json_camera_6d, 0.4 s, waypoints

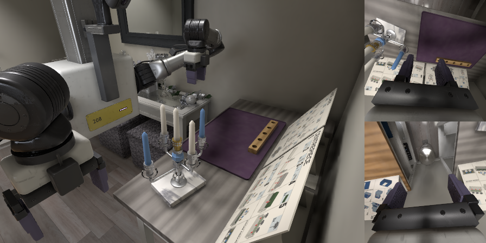R -178 126 320, 2 87 48, 62 -39 68, 94. L 55 -168 795, 2 88 48, 61 -39 69, 50. Base. Camera 593, -2 -88 -48
{"right": {"position": [-0.178, 0.126, 0.320], "rotation": [-0.785, -0.286, 0.549, 0.619, -0.392, 0.681], "gripper": 0.094}, "left": {"position": [0.055, -0.168, 0.795], "rotation": [-0.789, -0.282, 0.546, 0.615, -0.387, 0.688], "gripper": 0.050}, "base": [0.000, 0.000, 0.000]}

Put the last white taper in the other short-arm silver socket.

{"done": true}
